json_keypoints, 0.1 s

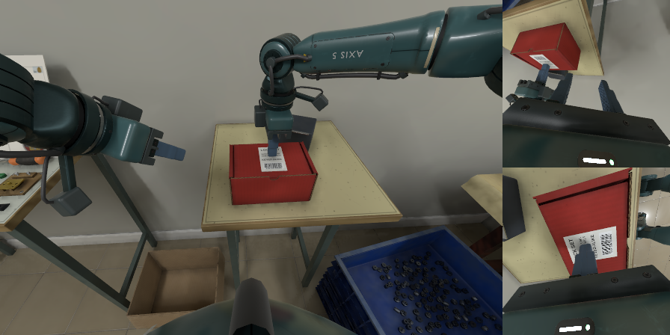R 507 -51 110, 5 1 -100, -100 -8 -5, 0. L 395 152 194, 65 -27 -71, 40 92 1, 50. Base. Head 0 41. Camera 113 0 400, 75 0 -66, 0 -100 0
{"right": {"points": [501.6, -51.9, 229.9, 517.1, -50.5, 110.5, 497.2, -52.0, 109.5]}, "left": {"points": [317.6, 185.0, 279.6, 409.3, 184.3, 194.7, 381.6, 120.2, 194.0]}, "base": [0.0, 0.0, 0.000], "head": [0.001, 0.720]}

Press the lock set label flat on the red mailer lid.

{"right": {"points": [499.0, -51.9, 221.9, 514.3, -50.5, 102.4, 494.1, -52.0, 101.6]}, "left": {"points": [318.3, 185.0, 279.3, 410.0, 184.3, 194.4, 382.3, 120.2, 193.7]}, "base": [0.1, 0.0, 0.000]}
